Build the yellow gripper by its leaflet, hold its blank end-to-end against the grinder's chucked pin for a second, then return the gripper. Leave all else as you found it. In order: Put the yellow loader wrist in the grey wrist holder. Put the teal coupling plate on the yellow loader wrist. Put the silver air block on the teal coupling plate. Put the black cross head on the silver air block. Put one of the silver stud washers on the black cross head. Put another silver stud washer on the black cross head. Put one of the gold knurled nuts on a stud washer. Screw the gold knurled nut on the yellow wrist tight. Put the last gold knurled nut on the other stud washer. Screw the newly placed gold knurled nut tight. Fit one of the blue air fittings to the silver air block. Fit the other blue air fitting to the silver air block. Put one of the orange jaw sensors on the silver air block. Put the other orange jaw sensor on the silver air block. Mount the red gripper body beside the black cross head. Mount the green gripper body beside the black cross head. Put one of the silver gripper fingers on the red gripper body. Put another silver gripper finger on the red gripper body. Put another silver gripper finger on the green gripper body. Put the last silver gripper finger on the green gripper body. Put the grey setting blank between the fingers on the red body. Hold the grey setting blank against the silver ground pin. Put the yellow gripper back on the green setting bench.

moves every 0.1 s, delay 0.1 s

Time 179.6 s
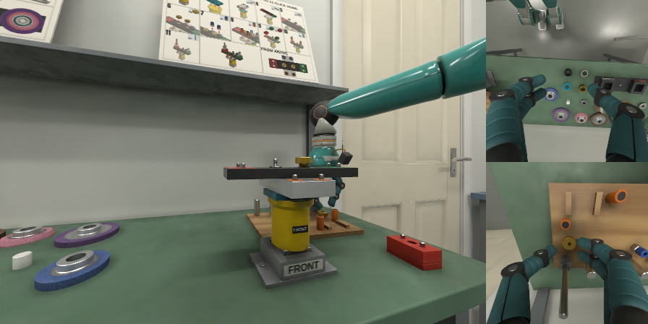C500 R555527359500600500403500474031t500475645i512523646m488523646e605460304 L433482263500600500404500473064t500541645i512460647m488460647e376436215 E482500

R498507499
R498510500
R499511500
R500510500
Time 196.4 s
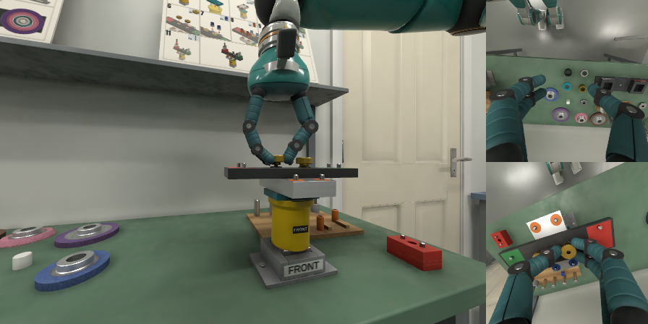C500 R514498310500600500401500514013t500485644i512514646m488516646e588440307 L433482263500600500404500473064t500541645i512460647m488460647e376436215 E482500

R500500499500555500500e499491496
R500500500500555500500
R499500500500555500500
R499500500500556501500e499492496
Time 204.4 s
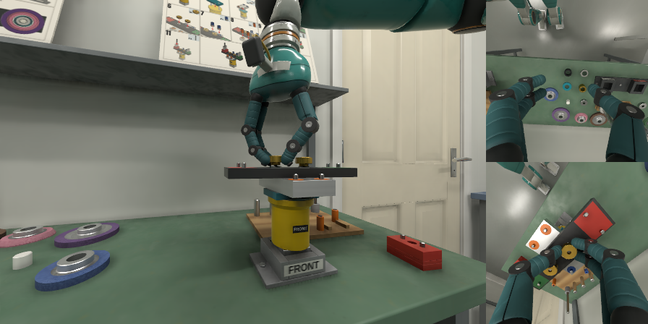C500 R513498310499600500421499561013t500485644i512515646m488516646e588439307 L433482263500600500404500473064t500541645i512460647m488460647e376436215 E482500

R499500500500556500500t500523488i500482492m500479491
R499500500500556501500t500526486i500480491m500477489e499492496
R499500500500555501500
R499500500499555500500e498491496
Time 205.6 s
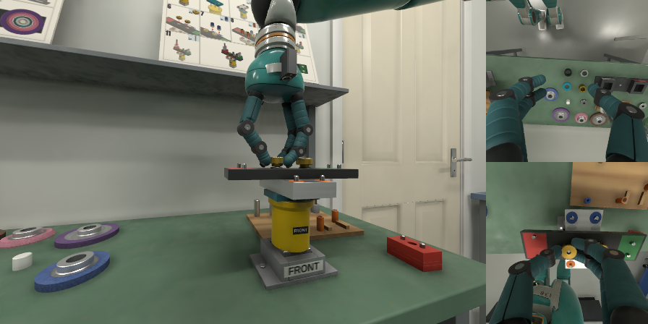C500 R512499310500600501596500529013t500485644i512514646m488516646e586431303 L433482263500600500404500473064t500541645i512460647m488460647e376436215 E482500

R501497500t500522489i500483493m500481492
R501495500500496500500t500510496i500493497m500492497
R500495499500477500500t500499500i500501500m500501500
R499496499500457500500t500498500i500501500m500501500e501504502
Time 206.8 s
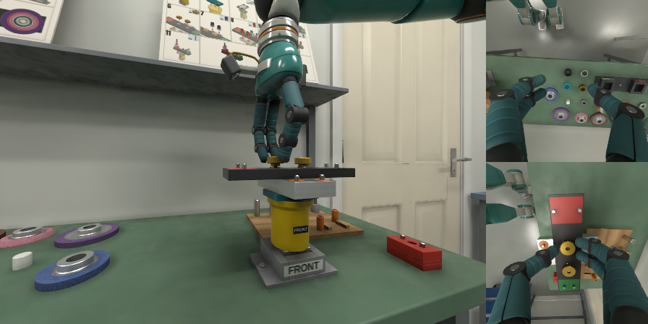C500 R513497309500600500462500593026t500478645i512521646m488521647e588437306 L433482263500600500404500473064t500541645i512460647m488460647e376436215 E482500

R501500500500444500500t500499500i500501500
R501501501500445500500
R501500502500445499500e500506503
R500500501500445499500
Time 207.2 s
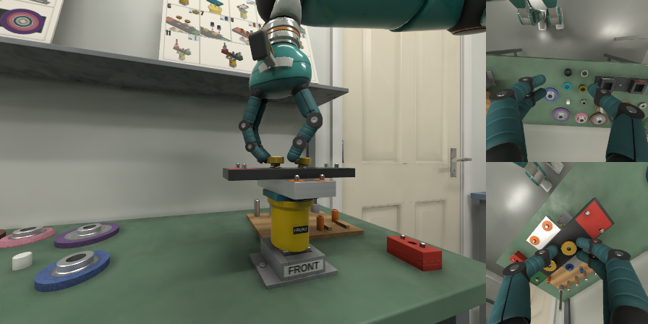C500 R514497310500600501406499535028t500477645i512522646m488522647e588440307 L433482263500600500404500473064t500541645i512460647m488460647e375436215 E482500

R500500501500445499500
R500500501501445500500e500507503
R499500501501445500500
R500500501500445500500
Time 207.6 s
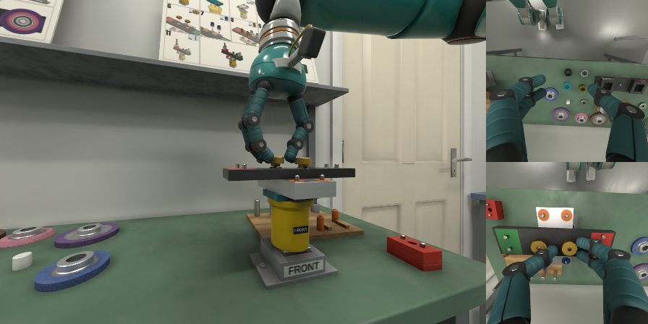C500 R514497310499600501416500446028t500477645i512522646m488522647e588444309 L433482263500600500404500473064t500541645i512460647m488460647e376436215 E482500

R499501501500445499500e499506503
R499500501501445499500
R499500500501445500500
R499500500500445500500e497506503
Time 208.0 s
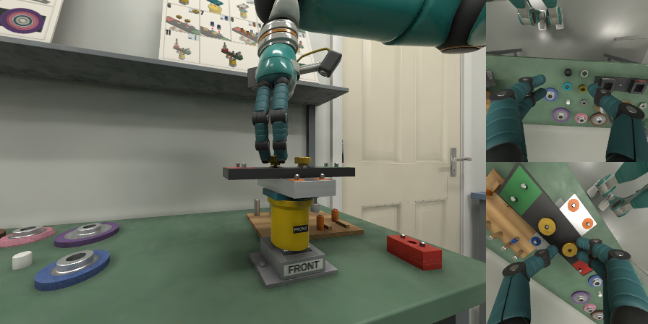C500 R513497311500600501472501404028t500477645i512522646m488522647e587446310 L433482263500600500404500473064t500541645i512460647m488460647e376436216 E482500

R499500500500444499500
R498500500500444499500
R498502500500445500500
R499503499501445500500e499508503
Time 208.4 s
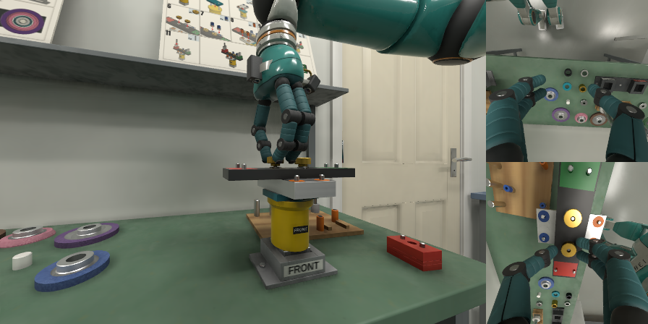C500 R513497311500600500552500414028t500477645i512522646m488522647e586450312 L433482263500600500404500473064t500541645i512460647m488460647e376436215 E482500

R500503498501445500500
R500502499500448500500
R499502500500468500500e499503501
R500501500500488500500
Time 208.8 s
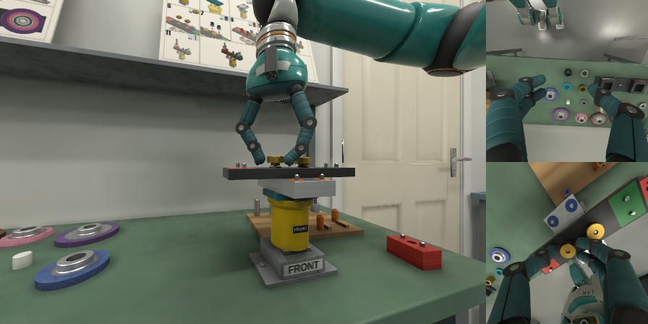C500 R512498310499600500596501474028t500477645i512521646m488522647e586454313 L433482263500600500404500473064t500541645i512460647m488460647e376436216 E482500

hold
Ri500501500
Rt500503501i500497501m500496500
Rt500504501m500495500
Rt500505500i500496500m500495500
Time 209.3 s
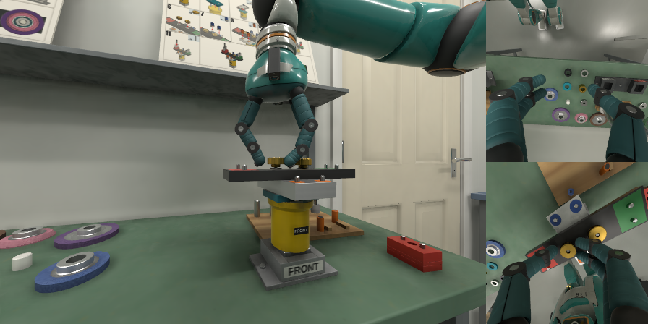C500 R512498310500600500598500478026t500478645i512520646m488522647e586454313 L433483262500600500404500473064t500541645i512460647m488460647e376436215 E482500

Rt500506500i500495500m500495500
Rt500503500i500495500m500495500
Rt500501500i500495500m500500499
Rt500507497i500496498m500495498
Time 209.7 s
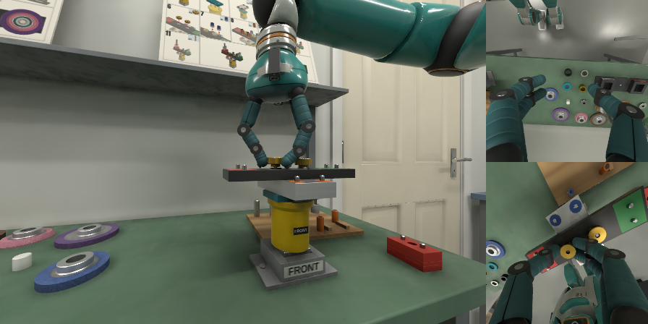C500 R513498310500600500597500478018t500481646i512516647m488517647e586454313 L433483262500600500404500473064t500541645i512460647m488460647e376436215 E482500

Rt500519492i500488495m500487495
Rt500527486i500482491m500479492
Rt500522490i500485494m500483494
R500500500
Ri500485494
R500500500500504500500t500522489i500484493m500483493
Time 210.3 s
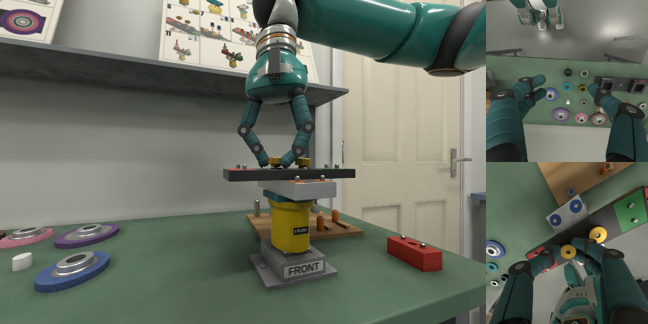C500 R512499310500600500597500478014t500484645i512514646m488516646e586454313 L433483262500600500404500473064t500541645i512460647m488460647e376436215 E482500

R500500501500523500500
R501500501500544500500t500523489i500483493m500482493
R501500501500553500500
R501500501500555500500t500525488i500481492m500480492e501490496
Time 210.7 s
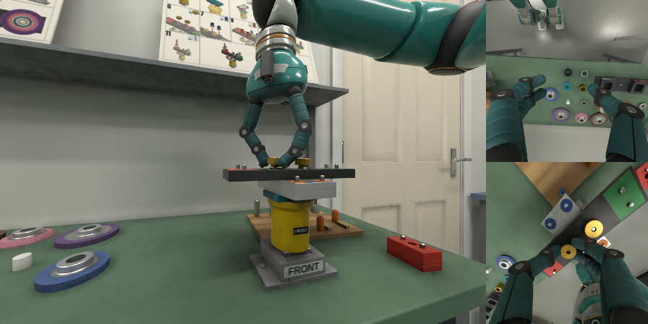C500 R513499310500600500585500447014t500484645i512514646m488516646e586453313 L433483262500600500404500473064t500541645i512460647m488460647e376436215 E482500

R501500501500555500500t500527485i500479490m500478490
R501500501500556500500t500528485m500477490
R502500501499556501500e502493496
R502500501499555501500i500478490
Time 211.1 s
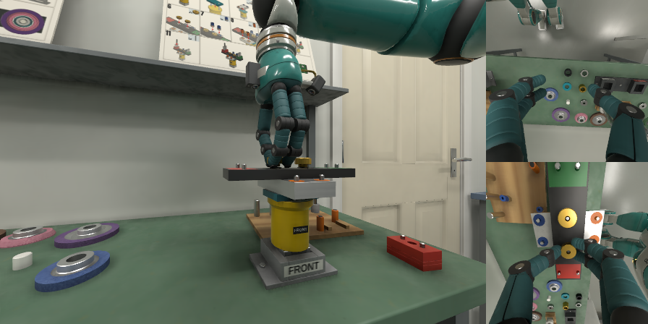C500 R513499310500600500519500402014t500484645i512514646m488516646e587450312 L433482262500600500404500473064t500541645i512460647m488460647e376436215 E482500

R502500500500555500500
R501500500500556500500e501491496
R501500500500555500500
R501500500499555500500
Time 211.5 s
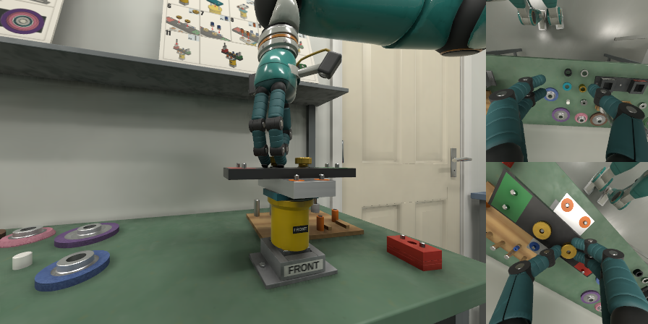C500 R513498310500600500441500419014t500484645i512515646m488516646e588446310 L433482263500600500404500473064t500541645i512460647m488460647e376436215 E482500

R501500499499556500500e501492496
R501500499500556500500
R501500499500555500500
R500500500499555500500e501491496
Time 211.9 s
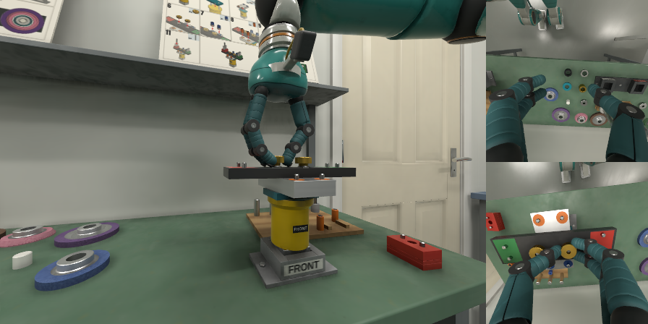C500 R514498310500600500401500488014t500484645i512515646m488516646e588443308 L433482263500600500404500473064t500541645i512460647m488460647e376436216 E482500

R500500500499555500500
R500500499500556500500
R499501499500556500500
R499501500500555500500e500491496
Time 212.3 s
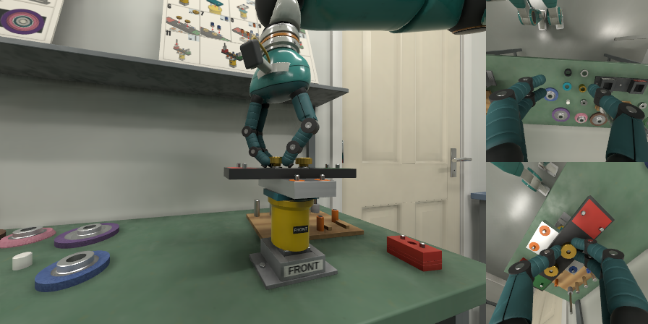C500 R514499309500600500424500565014t500484645i512515646m488516646e588440307 L433482263500600500404500473064t500541645i512460647m488460647e376436215 E482500

R499500500499555501500
R500500500499555501500
R500500501499555500500
R499500500500555500500e497490496
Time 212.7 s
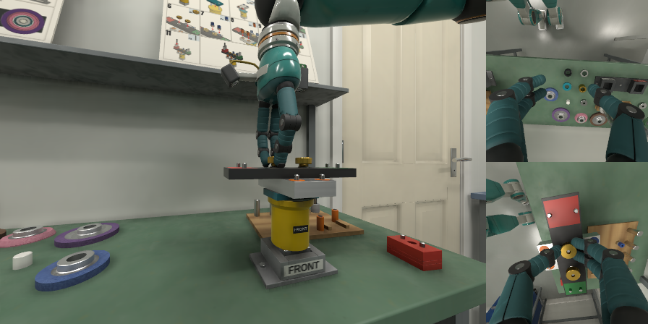C500 R513498309499600500496500600014t500484645i512514646m488516646e588437306 L433482263500600500404500473064t500541645i512460647m488460647e376436216 E482500

R499501500500556500500
R499501501500556500500
R500500501499555500500e498492496
R500500501499551501500
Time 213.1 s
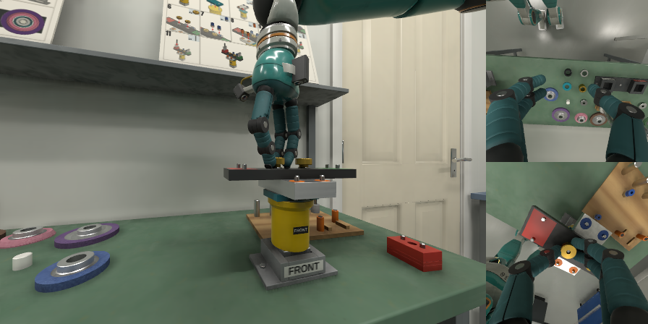C500 R513499310500600501570500571014t500484645i512514646m488516646e587434304 L433482263500600500404500473064t500541645i512460647m488460647e376436215 E482500

R500500501500533501500
hold
R500500500500502500500
hold
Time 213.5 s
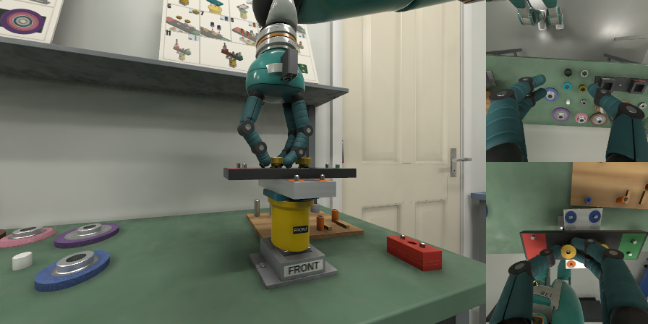C500 R512499310499600500596500529014t500484645i512514646m488516646e586431303 L433482263500600500404500473064t500541645i512460647m488460647e376436215 E482500

Rt500521490i500483493m500483493
R501497500t500507497i500494498m500494498
R501495500500496500500t500499500i500501500m500501500
R500495500500477500500t500498500i500502500m500502500
R500496499501457500500t500498500i500503500m500503500e502503501
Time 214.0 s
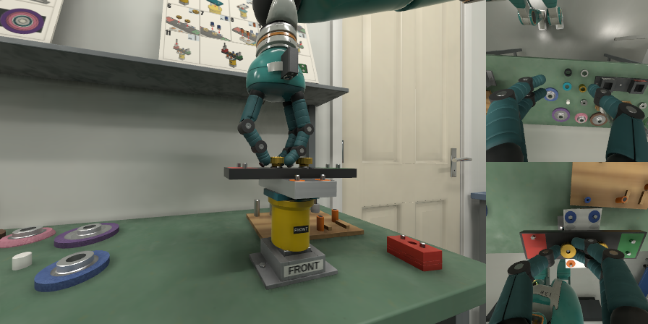C500 R513498310500600500594500535018t500482646i512516647m488517647e586432303 L433482263500600500404500473064t500541645i512460647m488460647e376436215 E482500

R500499499501447500500t500497500i500504500m500504500e501505502
R501500499500445499500t500496500i500505500m500504500
R502501499500445499500
R501500500501445500500e502507503
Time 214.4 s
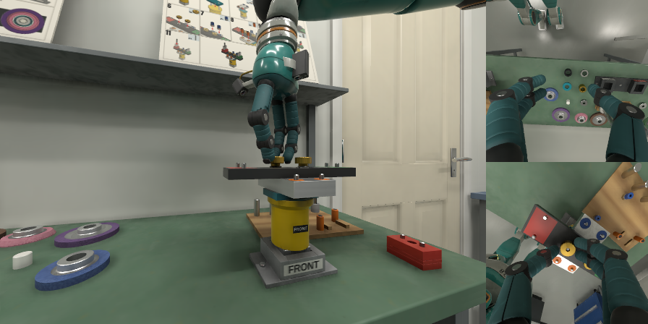C500 R513497309500600500551500586024t500479646i512520647m488521647e587434304 L433482263500600500404500473064t500541645i512460647m488460647e376436216 E482500

R501500500501444500500
R501500500500444499500
R501501500500445499500e502506503
R501500501500445500500
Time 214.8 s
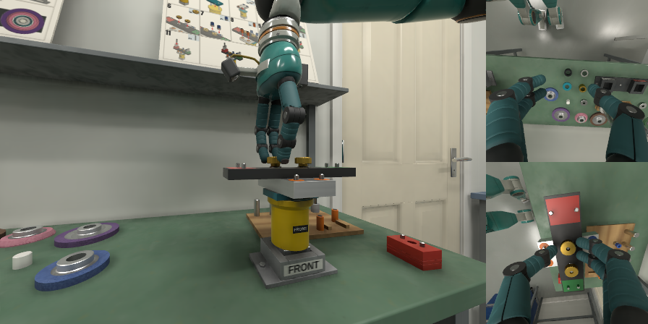C500 R513497309500600501471499596028t500477646i512522647m488522647e588437306 L433482263500600500404500473064t500541645i512460647m488460647e376436216 E482500

R501500500500445500500
R500500501501445500500
R500500501501445499500e501506503
R500500501501444499500
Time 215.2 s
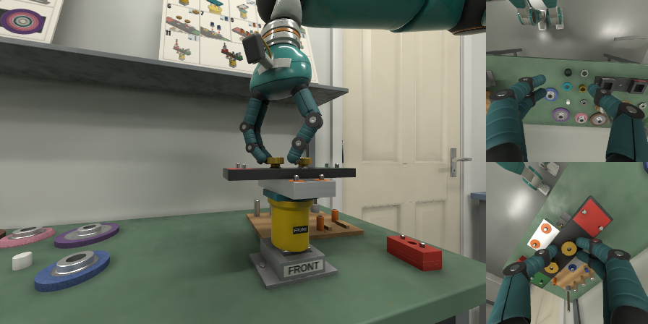C500 R514497310499600501411499545028t500477646i512522647m488522647e588441307 L433482263500600500404500473064t500541645i512460647m488460647e376436215 E482500

R500500501500445499500
R500500501500445500500e500507503
R500500501501445500500
R500500501501445500500
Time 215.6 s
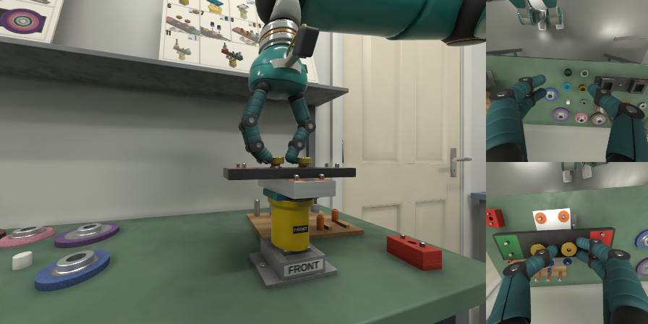C500 R514497310499600500406499465028t500477646i512522647m488522647e588444309 L433482263500600500404500473064t500541645i512460647m488460647e376436215 E482500

R499501501500445499500e498507504
R498500501500444499500
R498500500501444500500e499506503
R499501500501445500500
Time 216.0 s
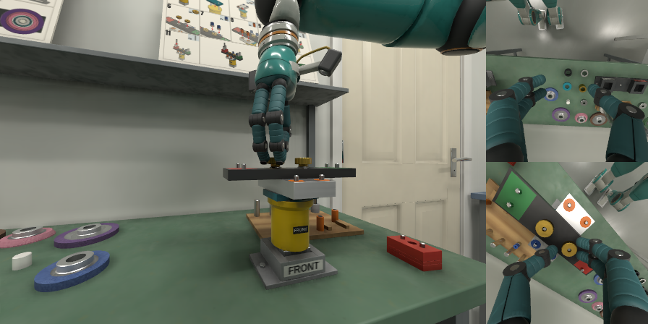C500 R513497311500600500463500407028t500477646i512522647m488522647e587447310 L433482263500600500404500473064t500541645i512460647m488460647e376436215 E482500

R499500500501445500500
R499500500501445500500e498507503
R499501500501445500500
R499503499500445499500e498506503
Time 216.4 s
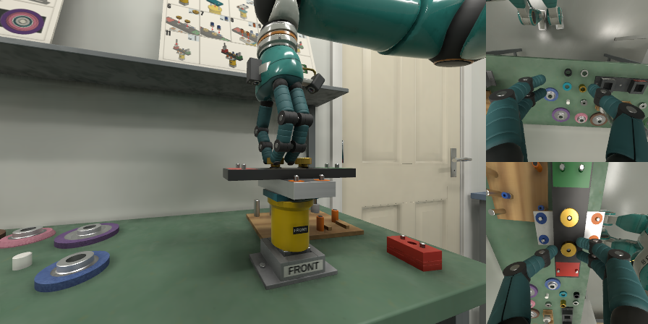C500 R513497311499600501542501409028t500477646i512522647m488522647e587450312 L433482263500600500404500473064t500541645i512460647m488460647e376436215 E482500

R499503499500444499500
R500503499501448500500
R500502499501468500500
R500501500500489500500
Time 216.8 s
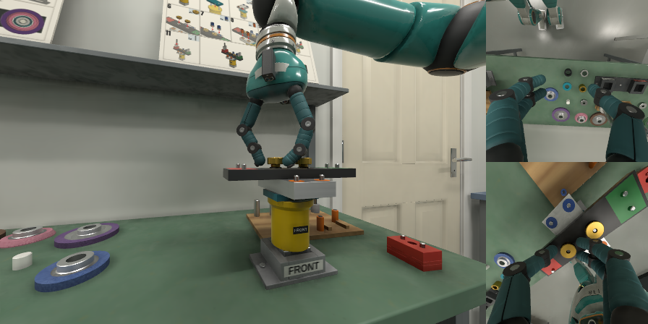C500 R513499310499600500596501474028t500477646i512522647m488522647e586454313 L433482263500600500404500473064t500541645i512460647m488460647e376436215 E482500

R500501500500498500500i500501500
hold
Rt500505500i500497500m500496500
Ri500496500m500495500
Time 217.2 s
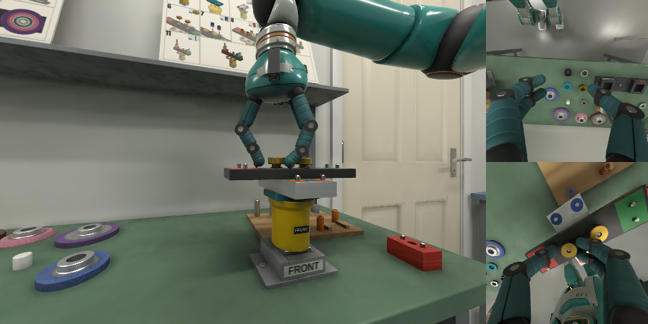C500 R512499310500600501597501478028t500477646i512521646m488522647e586455313 L433482263500600500404500473064t500541645i512460647m488460647e376436215 E482500

Rt500505500i500496500m500495500
Rt500505500i500496500m500495500
Rt500501500i500496500m500495500
Ri500499501m500500499
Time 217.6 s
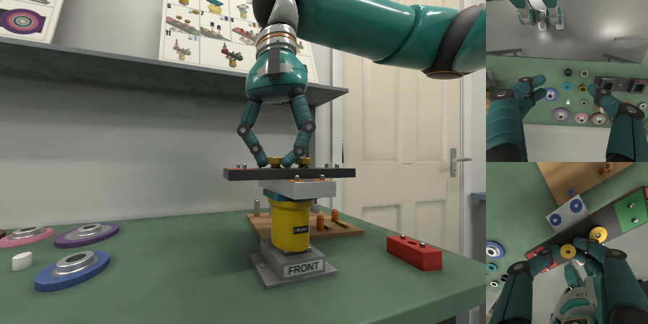C500 R513499310500600501597501478019t500481646i512517647m488517647e586455313 L433482263500600500404500473064t500541645i512460647m488460647e376436215 E482500

Rt500512495i500493497m500492497
Rt500523489i500485493m500484493
Rt500530484i500478490m500477490
Rt500528485
R500500501500504500500
R500500501500523500500
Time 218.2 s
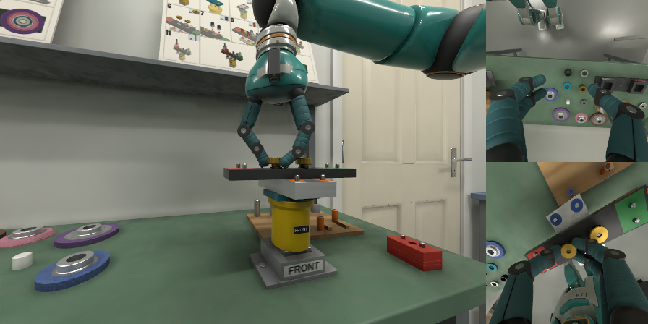C500 R512499310500600501597501478014t500485645i512516646m488515646e586455313 L433482263500600500404500473064t500541645i512460647m488460647e376436215 E482500

R501500501499543500500e502493498
R501500501499553500500
R501500501500555500500e503491496
R501500501500555500500
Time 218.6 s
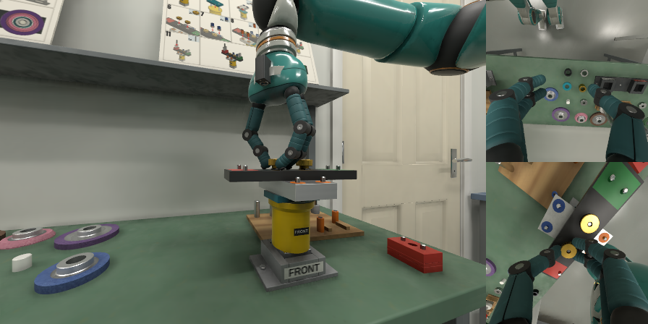C500 R513500310500600500565500424014t500485645i512516646m488515646e586452312 L433483262500600500404500473064t500541645i512460647m488460647e376436215 E482500

R502500501500555500500
R502500501499555501500e505491495
R502500500499556501500
R502500499500556500500
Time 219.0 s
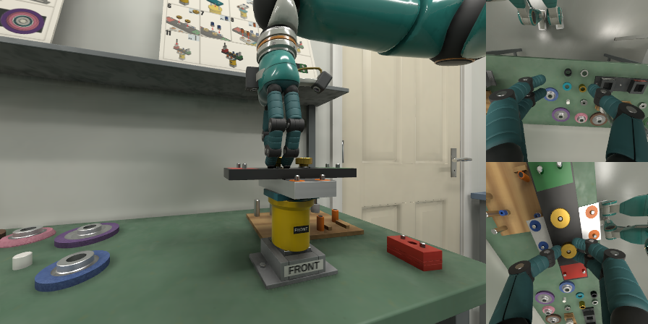C500 R513499311499600500499500400013t500485645i512516646m488515646e587449311 L433482263500600500404500473064t500541645i512460647m488460647e376436215 E482500

R501500499500555500500
R501500499499555500500e503492496
R501500499499555500500
R501500499500555500500
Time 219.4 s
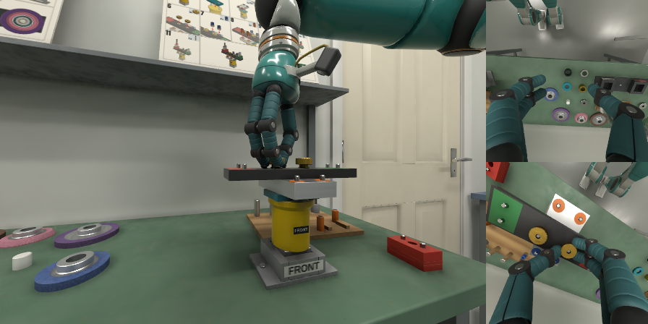C500 R513499310499600500426500433013t500485645i512516646m488515646e588446310 L433482263500600500404500473064t500541645i512460647m488460647e376436215 E482500

R501500499500556500500e503492496
R500500499499555501500
R500500498499555501500
R500500499499555500500e500491496
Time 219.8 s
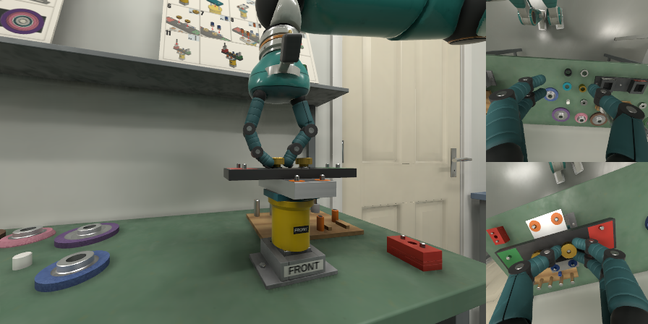C500 R514499310499600500400499508013t500485645i512516646m488515646e588443308 L433482263500600500404500473064t500541645i512460647m488460647e376436215 E482500

R499500499500556500500i500478490
R499500499500556500500
R499500499499555501500
R499500500499556501500e499492496
